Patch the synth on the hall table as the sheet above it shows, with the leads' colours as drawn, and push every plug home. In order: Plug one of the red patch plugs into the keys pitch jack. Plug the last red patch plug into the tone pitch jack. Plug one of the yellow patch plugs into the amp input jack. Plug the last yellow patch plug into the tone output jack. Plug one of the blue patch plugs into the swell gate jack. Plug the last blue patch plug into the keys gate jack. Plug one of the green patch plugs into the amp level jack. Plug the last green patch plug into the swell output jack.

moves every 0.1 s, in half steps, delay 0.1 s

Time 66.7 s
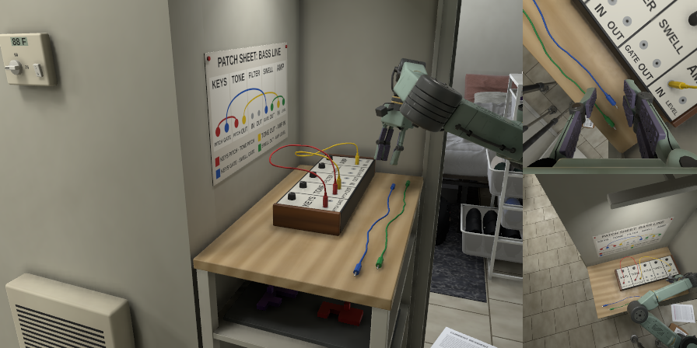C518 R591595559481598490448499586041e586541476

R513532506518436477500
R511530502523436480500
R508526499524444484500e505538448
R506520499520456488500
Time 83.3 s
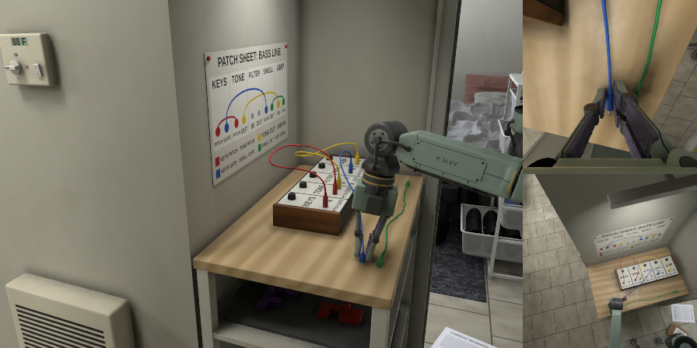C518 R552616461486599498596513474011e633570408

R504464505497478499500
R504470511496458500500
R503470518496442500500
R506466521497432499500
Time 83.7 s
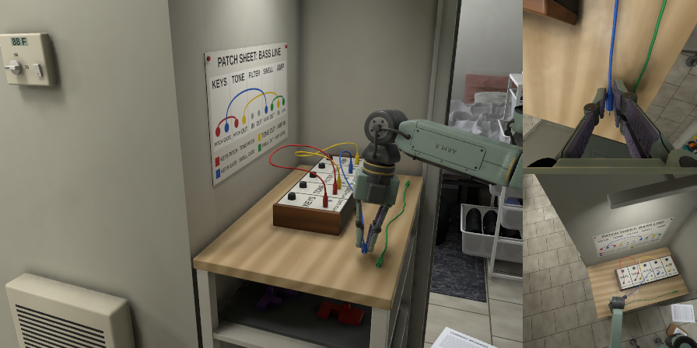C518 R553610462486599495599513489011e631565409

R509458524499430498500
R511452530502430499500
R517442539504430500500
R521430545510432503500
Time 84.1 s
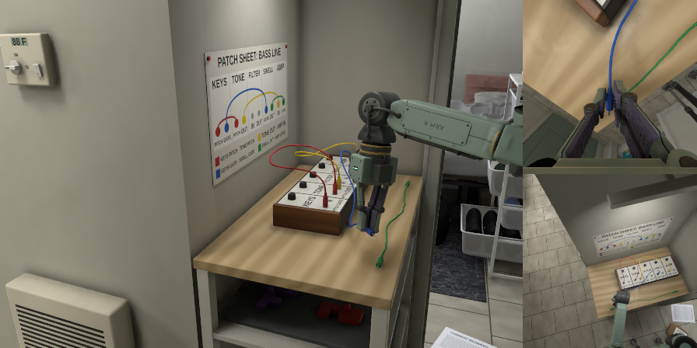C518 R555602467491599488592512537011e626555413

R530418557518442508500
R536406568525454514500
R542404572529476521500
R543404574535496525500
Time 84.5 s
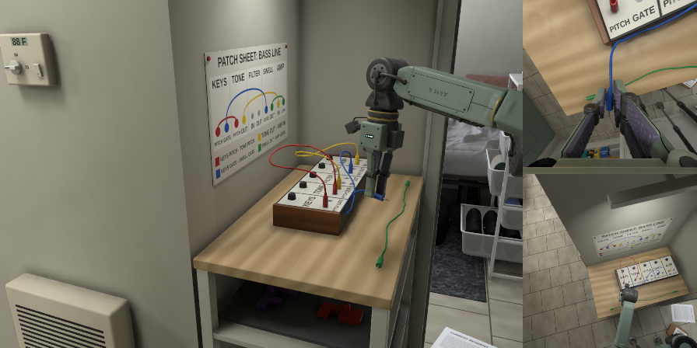C518 R561585478489599496568511572011e627545416

R544408575543518529500
R541416574547534529500
R537428569549544528500
R531442559550548524500
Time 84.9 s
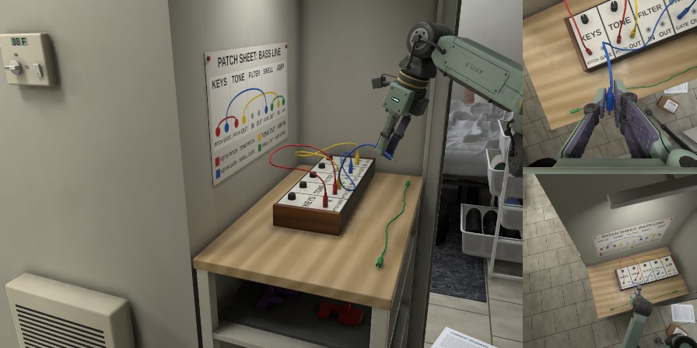C518 R570566494472593525572504569011e633550412

R524456551550550519500
R517466549551550515500
R511476545552550512500
R505490541553548510500
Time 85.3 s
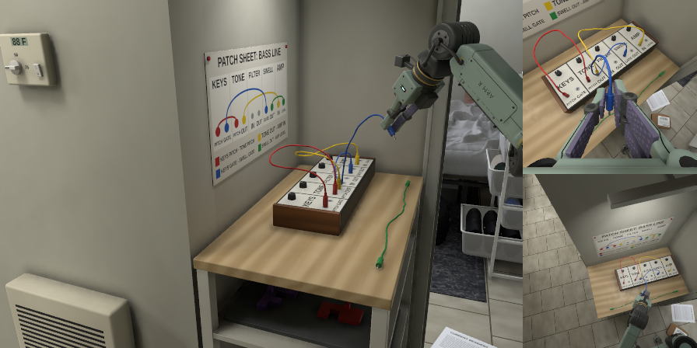C518 R575556505475573564591496541011e628571410

R491508533557542508500
R474528527560534505500
R450558515556514507500
R430586503550492507500
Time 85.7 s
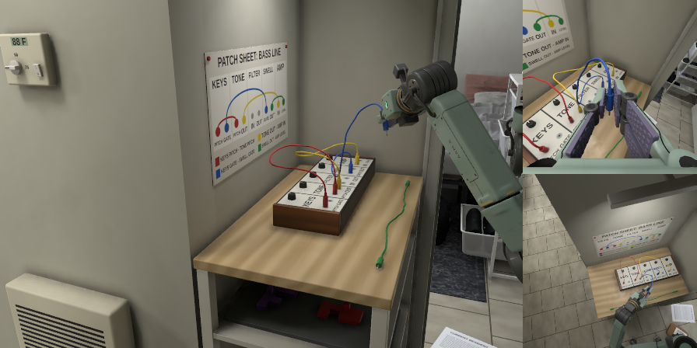C518 R573557512495540592599493509011e619602418

R421598489538472509500
R418602480525456510500
R420600475512446510500
R421598472508440510500
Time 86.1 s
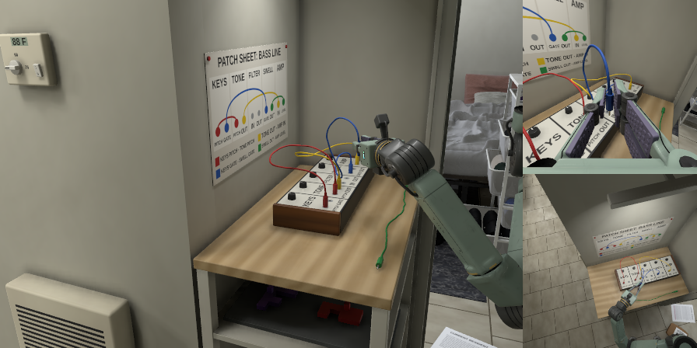C518 R560573512484513598598495517011e629635433

R432580474503448507500
R452556480499460503500
R473532487498476501500
hold
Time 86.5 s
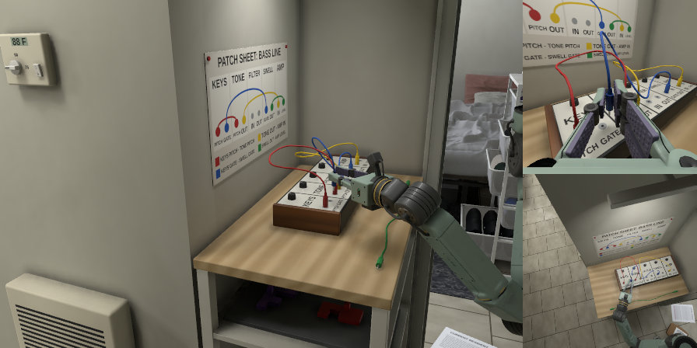C518 R545591507449504586586499551011e642652449

hold
hold
hold
hold
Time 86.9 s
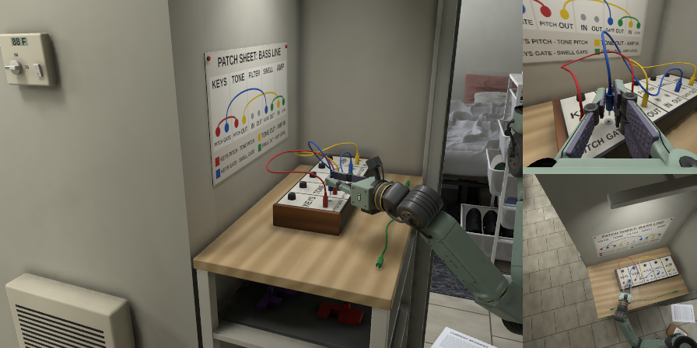C518 R543593506443505582582499557011e643653450

hold
hold
R497508499e506502500
R497516499
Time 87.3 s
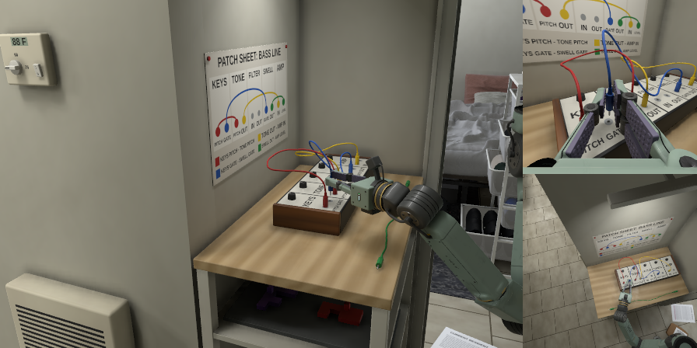C518 R543593506443505582582499557011e643653450

R497516499502500499500
R500512500
R500510500
R500510500
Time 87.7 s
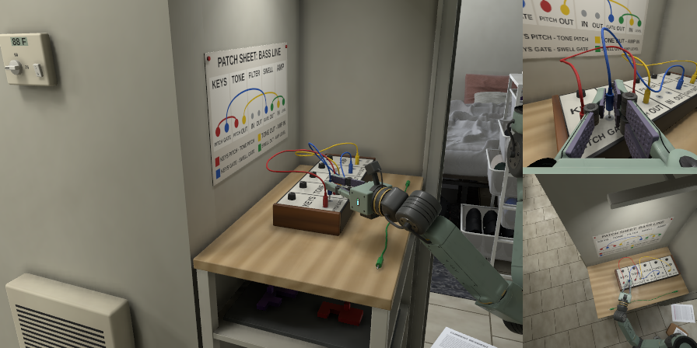C518 R543596506443504582582498557011e644655452

R500508500
R500508500
R498512501497500499500
R498516501497500497500
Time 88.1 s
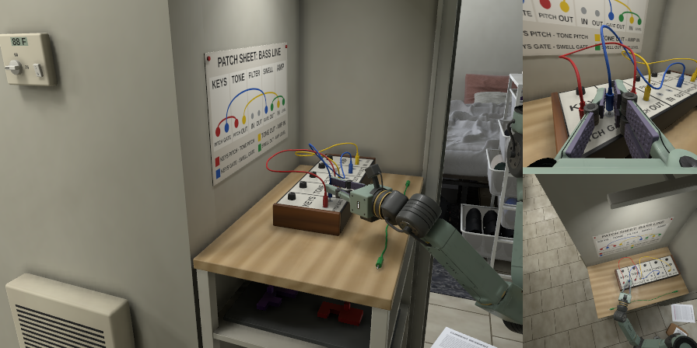C518 R543598506443504582582498557011e645656454

R496518501
R496520501497500497500
R496522501496500495500
R496522501
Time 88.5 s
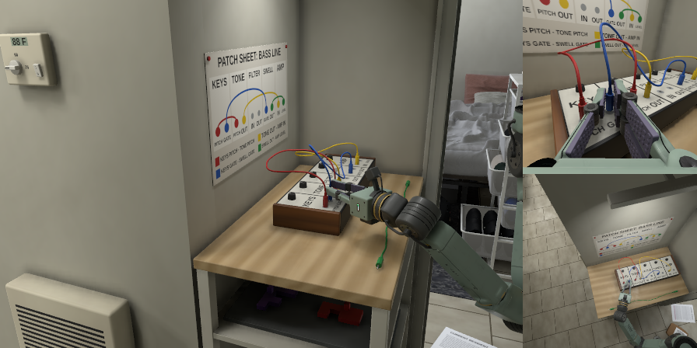C518 R543600506443505582582498557011e646656455

R496520501
hold
hold
hold
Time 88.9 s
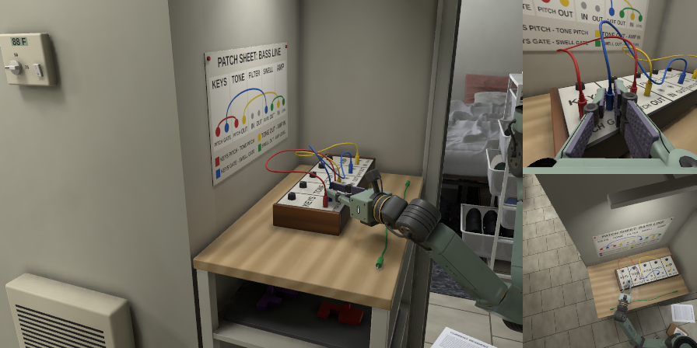C518 R543601506443504582582498557011e646657456

R496510501497500497500
R498504501497500499510
R497502499498500501500
hold
hold
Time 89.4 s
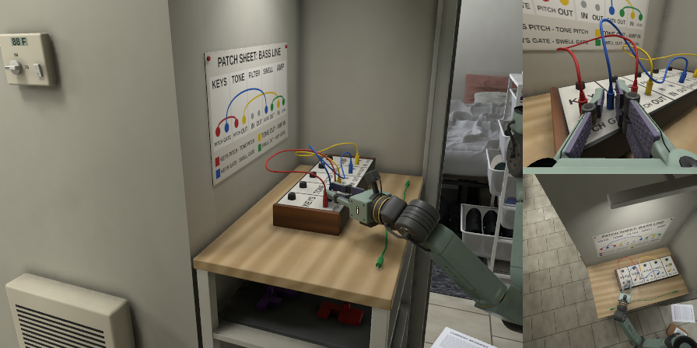C518 R543601506443505582582498557017e646657456

R501498497
R511494485
R522486473497500497500
R524476478486496486500
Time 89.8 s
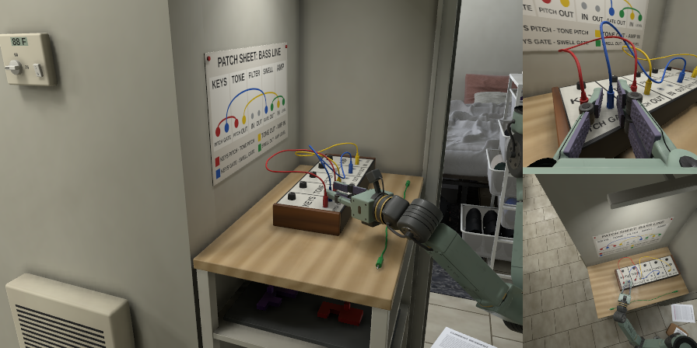C518 R543600505443505582582498557021e647657456

R519470493473492474500e467446418
R520466501462486463500e444412391
R525462503460482457500e428374373
R529460504461480455500e423344375
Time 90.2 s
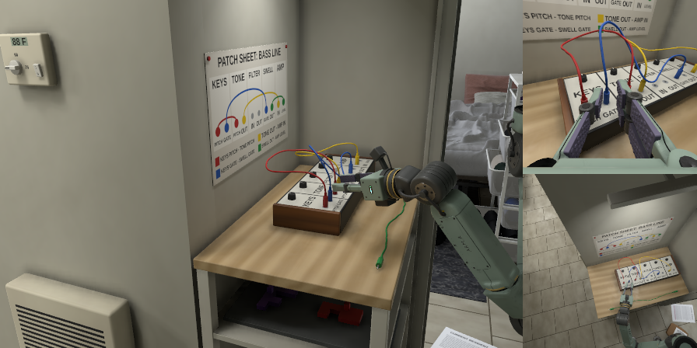C518 R549594502441534573577495564021e641646440

R532460505463478454520e417328401
R537462507467470453500
R539468507473464457500
R534478506480462465500
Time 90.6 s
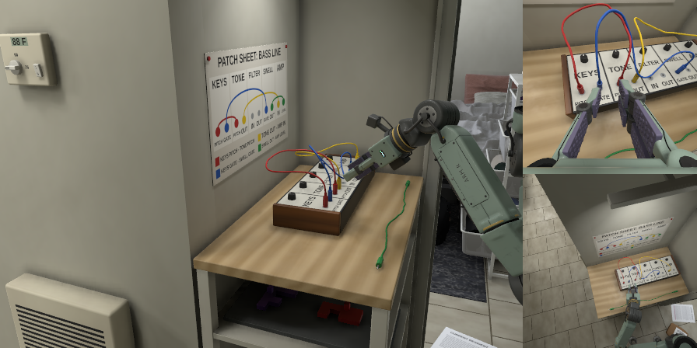C518 R555587503446565554564490576027e625612419

R524490506489468476500
R512498504495480487500
R505500502499492496500
hold
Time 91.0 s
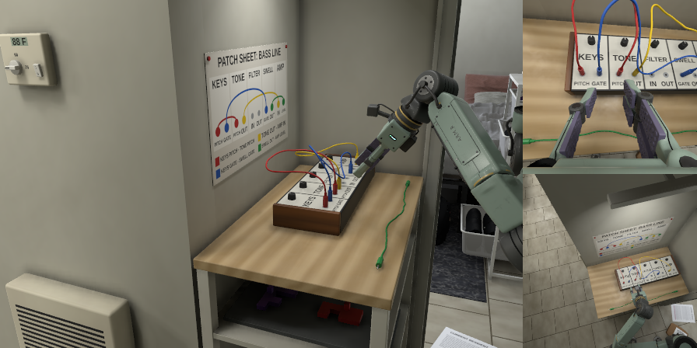C518 R560584504449579534542489590041e616591417

hold
B500500499
B500500492
B500500479
B500500464
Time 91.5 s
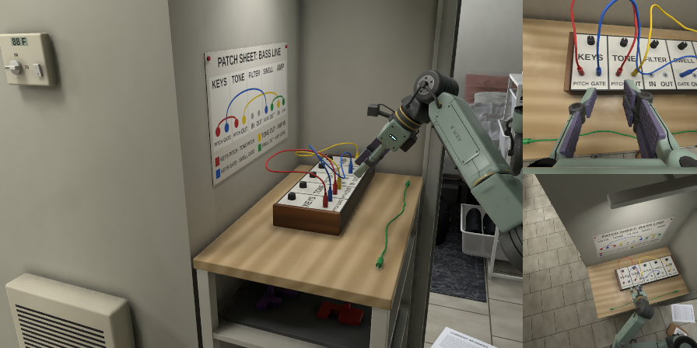C518 R560584505449579534543489589041e616591417

B500500450
B500500440
B500500433
B500500427
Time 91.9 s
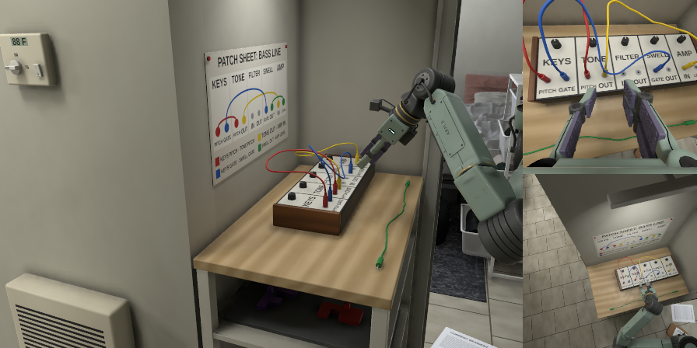C518 R568584524454579541555489583041e611591429

B500500428
B500500432
B500500439
B500500447
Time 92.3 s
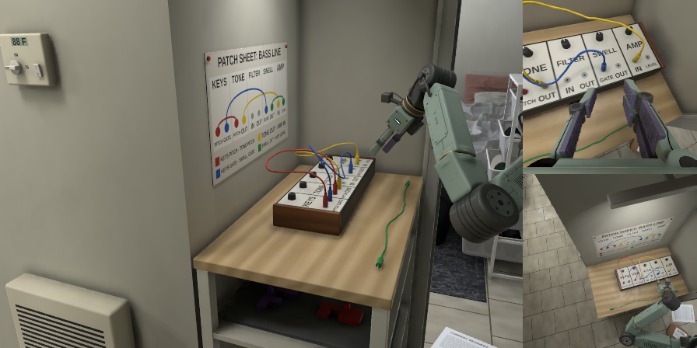C518 R584584551463579549571489570041e606591449

B500500461
B500500475
hold
hold
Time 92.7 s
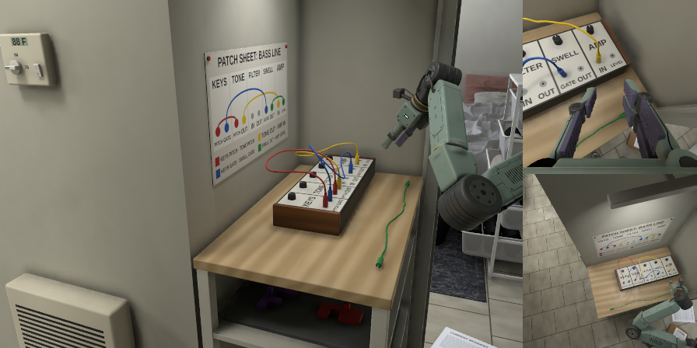C518 R596584565470579553579489561041e606591462

hold
hold
hold
R508500494496486496500
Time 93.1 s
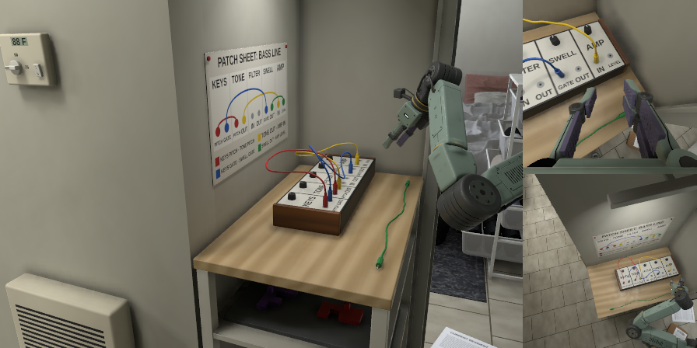C518 R596584565470579554579489561041e606591462

R515502489491468492500e495430493
R521508492488452489500e493392496
R522514496487442488500e496366507
R521520500485438487500e494364522
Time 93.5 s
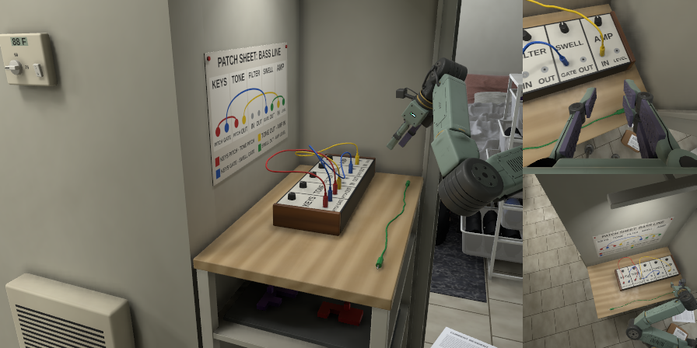C518 R598584564464583543565489575041e605579461

R518522501488436486500e502364537
R516522501491436483500e505380545
R516524501492436482500e500410551
R514524502493438480500
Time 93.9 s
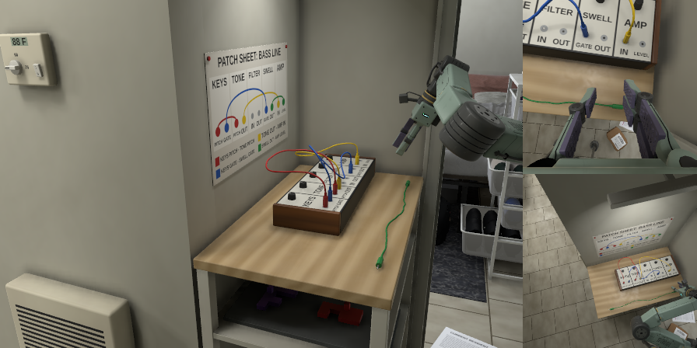C518 R602589564459590517523493597041e605551468

R511524502495436479500
R510522504499438477500
R510524504502438477500
R510524504505438477500
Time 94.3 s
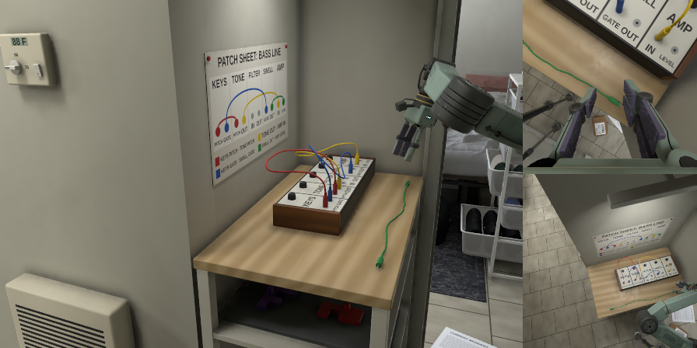C518 R605594564470595497478496597041e603542478

R510524504507438477500
R509524505512438475500
R509524505515440478500
R506522505519440479500e501528469
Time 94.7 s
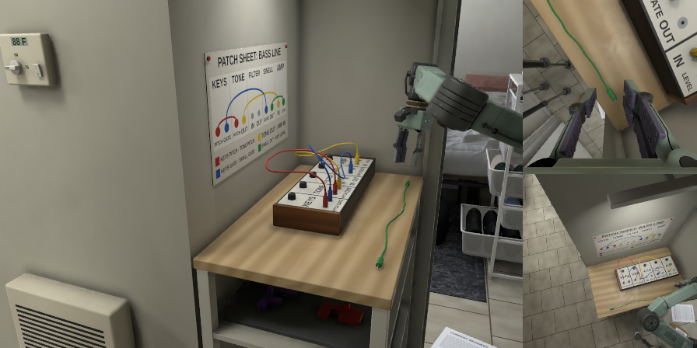C518 R607599565489599493438499578041e602543480

R506520503520442483500e505532462
R503518503519452488500
R503514503515466492500
R501506501507482495500
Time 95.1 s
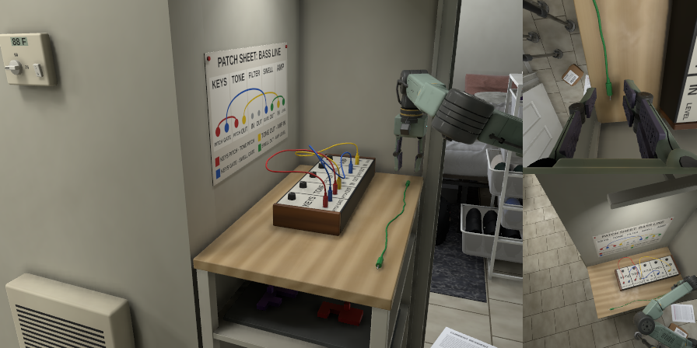C518 R608603566502600505412500547041e603548473

hold
hold
R501516499500502500480
R501532496
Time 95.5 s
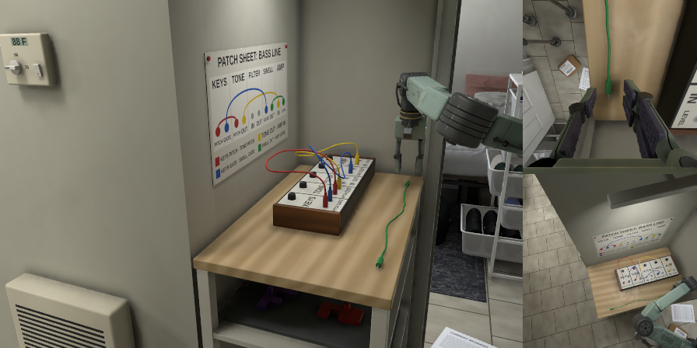C518 R608604566504600508408501539041e604549471

R501540496
R503540497
R501536499
R501532501
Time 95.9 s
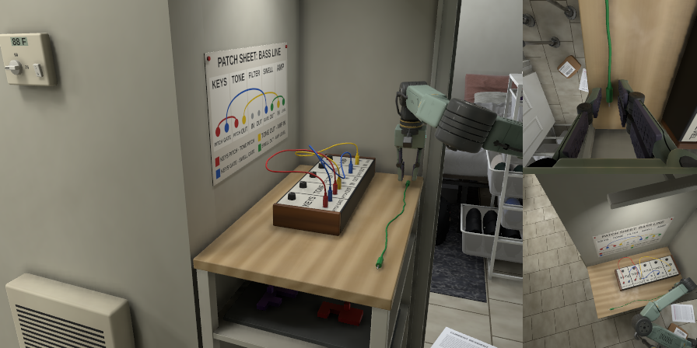C518 R608610566504600508408501540025e603552470

R501522501
R501516501
hold
hold
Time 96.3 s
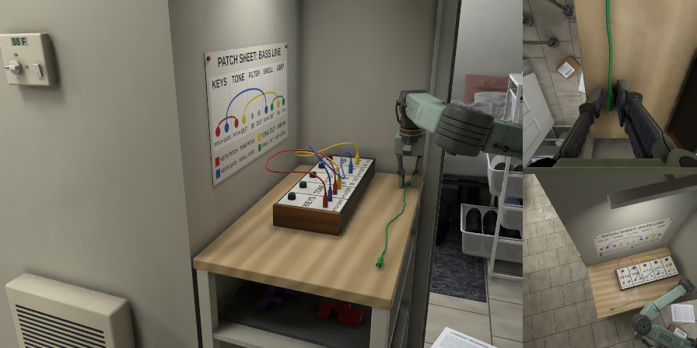C518 R609616566504600508408501540021e602554471

hold
R500504500500500500479
hold
hold
hold
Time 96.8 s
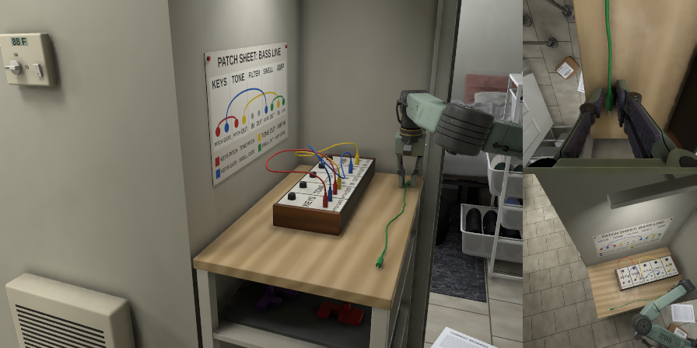C518 R609616566503600508408500540017e602554471

hold
hold
hold
hold
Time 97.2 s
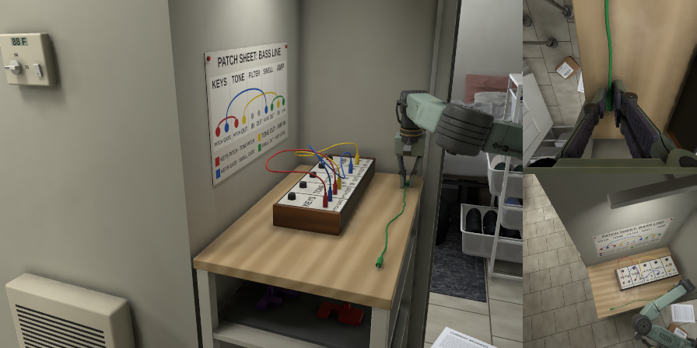C518 R609616566503600508408500540011e602554471

hold
hold
R501486499
R500468497499504499500
R498460493496520502500
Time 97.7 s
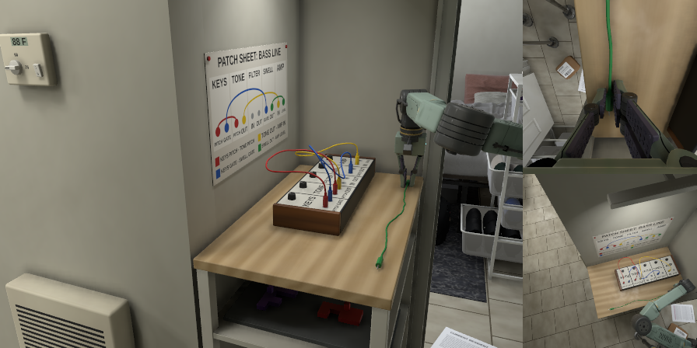C518 R609615566504600508408500540011e603554471

R499462489490542505500
R501462487488558508500e494488519
R499458489486566512500e494486522
R497456489487568515500e497484519
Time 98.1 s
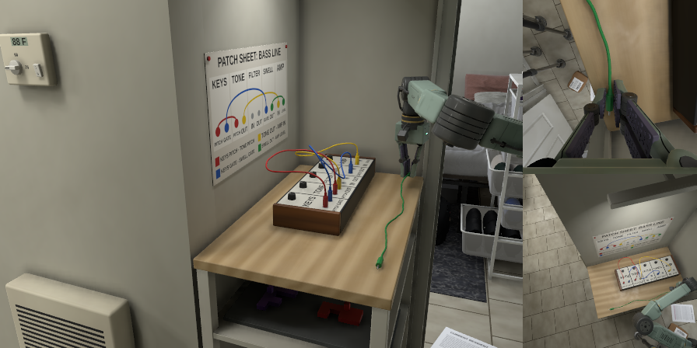C518 R609606563501600500426500567011e603551473

R494456489488568519500
R491456492490568520500
R490456493493568523500
R487458496496566526500
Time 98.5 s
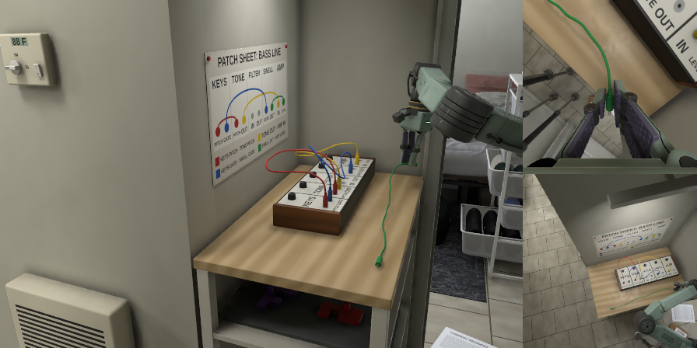C518 R607597561486599496467499594011e603547475

R484458499499566528500
R480458504503566530500
R479462508507564531500
R475464513510562533500
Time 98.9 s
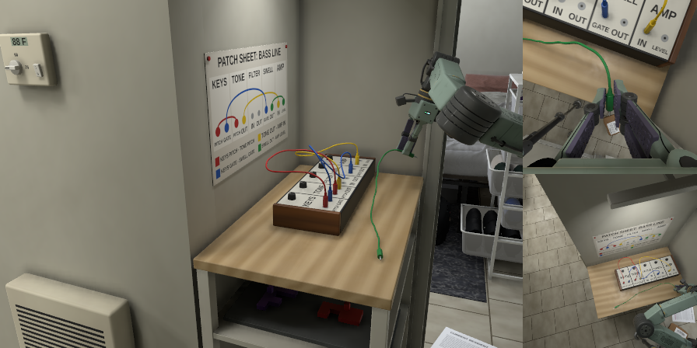C518 R604588562466594507513497599011e604547471

R472466515514562535500
R468470520521560533500
R466476526527558535500
R462484533533552535500
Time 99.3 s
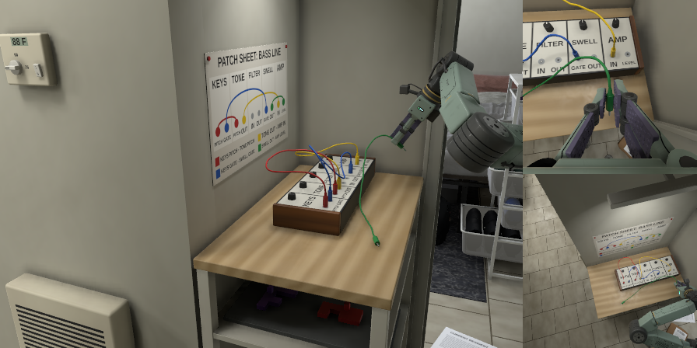C518 R599582565455583532551495586011e607559461

R460492542537548536500
R453504552544544537500
R451518560550536540500
R448540572553526543500
